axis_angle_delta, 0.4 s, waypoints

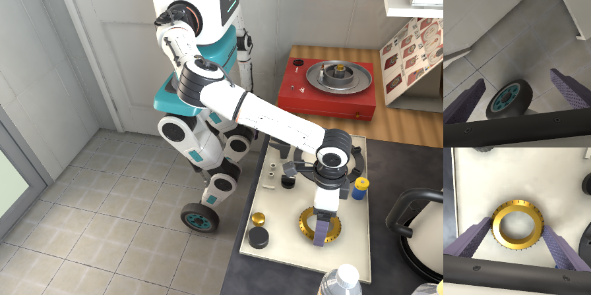R 518 -537 806, 4 0 -100, -1 100 0, 103. L 100 319 288, -2 -6 -100, 88 -48 1, 128. Base. Camera 463 -1016 1512, -27 67 -69, 95 30 -8

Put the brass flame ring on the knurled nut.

right position: 0.0 3.0 2.2; gripper: 9.3
base: 0.0 0.0 0.0
